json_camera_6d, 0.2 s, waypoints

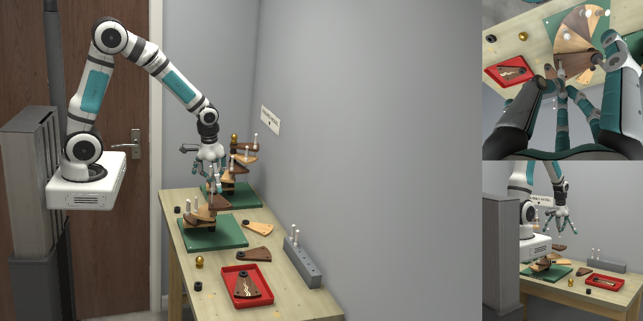R -103 63 1755, 6 89 46, 82 -30 48, 6, tips 0 -11 146, 88 -29 146, 7 9 146, -7 9 147, -96 -31 143. Base. Camera 1017, 7 -92 -38
{"arm": {"position": [-0.103, 0.063, 1.755], "rotation": [-0.566, -0.349, 0.747, 0.822, -0.300, 0.483], "gripper": 0.006, "thumb": [0.000, -0.011, 0.146], "index": [0.088, -0.029, 0.146], "middle": [0.007, 0.009, 0.146], "ring": [-0.007, 0.009, 0.147], "little": [-0.096, -0.031, 0.143]}, "base": [0.000, 0.000, 0.000]}

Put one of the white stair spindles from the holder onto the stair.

{"arm": {"position": [-0.102, 0.068, 1.758], "rotation": [-0.574, -0.339, 0.745, 0.817, -0.301, 0.492], "gripper": 0.000, "thumb": [0.000, 0.007, 0.134], "index": [0.088, -0.029, 0.145], "middle": [-0.004, -0.005, 0.135], "ring": [0.005, -0.008, 0.134], "little": [-0.099, -0.032, 0.140]}, "base": [0.000, 0.000, 0.000]}
